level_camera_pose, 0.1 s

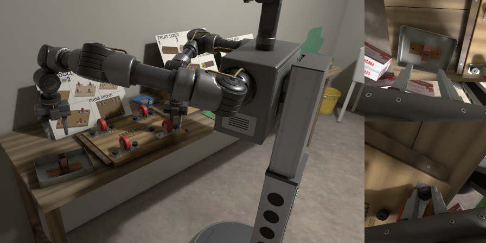R -7 706 1237, 0 100 0, 99 0 -14, 25. L -443 578 926, 0 100 0, 86 0 52, 52. Base. Camera 751, 2 48 88, 100 -4 0
R498676559500600500599500486025 L389645482500600500586500552052 B500500500

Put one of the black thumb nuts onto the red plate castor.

R498676559500600500575500434020 L389645481
